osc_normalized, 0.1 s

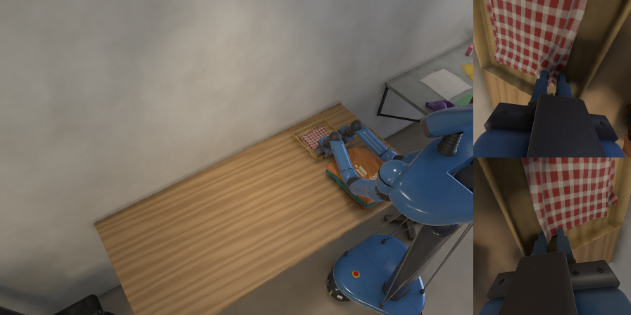R 689 -127 831, 45 5 -89, 89 1 45, 20. L 690 30 829, 44 0 -90, -90 -1 -44, 20. Base. Camera -453 1295 2741, 55 -32 -77, -54 -84 -3

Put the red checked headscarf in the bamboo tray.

[-0.003, -0.001, 0.002, -0.001, 0.010, 0.000, 0.58, -0.006, 0.001, 0.002, -0.001, 0.010, 0.000, 0.58, 0.000, 0.000, 0.000]
